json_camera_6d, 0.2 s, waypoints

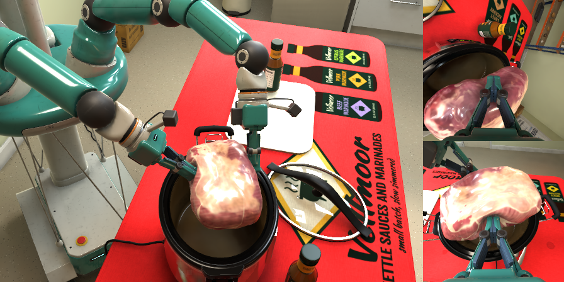R -46 67 888, 75 54 37, -11 66 -74, 0. L 92 54 910, 3 100 8, 7 8 -99, 0. Camera 970, 3 -71 -70
{"right": {"position": [-0.046, 0.067, 0.888], "rotation": [0.649, -0.520, -0.555, -0.109, 0.658, -0.745], "gripper": 0.000}, "left": {"position": [0.092, 0.054, 0.910], "rotation": [0.997, -0.031, 0.072, 0.074, 0.077, -0.994], "gripper": 0.000}}

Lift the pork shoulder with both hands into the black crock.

{"right": {"position": [-0.037, 0.064, 0.883], "rotation": [0.637, -0.518, -0.571, -0.144, 0.647, -0.749], "gripper": 0.000}, "left": {"position": [0.079, 0.060, 0.896], "rotation": [0.998, -0.032, 0.048, 0.049, 0.046, -0.998], "gripper": 0.000}}
